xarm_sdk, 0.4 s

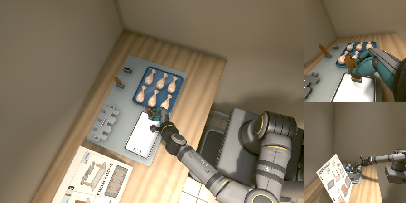R 503 54 80, 82 -1 -58, -9 -99 -12, 4, tips 13 29 104, 18 45 106, 4 46 105. Base. Camera 329 283 964, 20 -30 -93, -93 -37 -8
arm.set_servo_cartesian([503.5, 53.8, 80.4, -168.5, -53.9, -14.7])
arm.set_gripper_position(38)
arm.move_thumb(12.6, 29.3, 104.2)
arm.move_index(17.6, 44.9, 105.6)
arm.move_middle(3.9, 46.2, 105.2)
base.move(0.0, 0.0, 0.0)

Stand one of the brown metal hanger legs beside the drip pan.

arm.set_servo_cartesian([499.7, 59.2, 73.8, -176.8, -57.9, -8.7])
arm.set_gripper_position(0)
arm.move_thumb(13.9, 40.3, 100.8)
arm.move_index(16.9, 37.9, 102.9)
arm.move_middle(3.3, 42.4, 103.2)
base.move(-0.2, 0.0, 0.0)
